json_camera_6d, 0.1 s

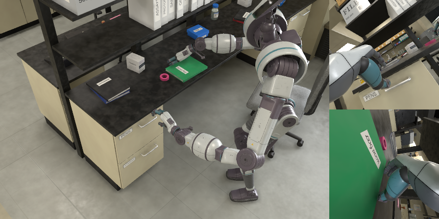R 80 -376 2613, -48 20 85, -76 39 -52, 76, tips 21 9 153, 30 105 155, 6 106 154. L -43 59 2180, -57 2 82, 41 87 26, 53, tips 22 -21 153, 30 -94 155, 6 -95 154. Camera 2319, -1 -72 -69
{"right": {"position": [0.080, -0.376, 2.613], "rotation": [0.439, 0.898, 0.034, -0.760, 0.391, -0.519], "gripper": 0.076, "thumb": [0.021, 0.009, 0.153], "index": [0.030, 0.105, 0.155], "middle": [0.006, 0.106, 0.154]}, "left": {"position": [-0.043, 0.059, 2.180], "rotation": [0.712, -0.489, 0.504, 0.415, 0.872, 0.261], "gripper": 0.053, "thumb": [0.022, -0.021, 0.153], "index": [0.030, -0.094, 0.155], "middle": [0.006, -0.095, 0.154]}}

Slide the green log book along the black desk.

{"right": {"position": [0.102, -0.352, 2.592], "rotation": [0.461, 0.887, 0.032, -0.743, 0.405, -0.533], "gripper": 0.076, "thumb": [0.025, 0.009, 0.154], "index": [0.030, 0.105, 0.155], "middle": [0.006, 0.105, 0.155]}, "left": {"position": [-0.043, 0.060, 2.180], "rotation": [0.711, -0.489, 0.505, 0.415, 0.872, 0.261], "gripper": 0.053, "thumb": [0.022, -0.022, 0.153], "index": [0.030, -0.094, 0.155], "middle": [0.006, -0.095, 0.155]}}
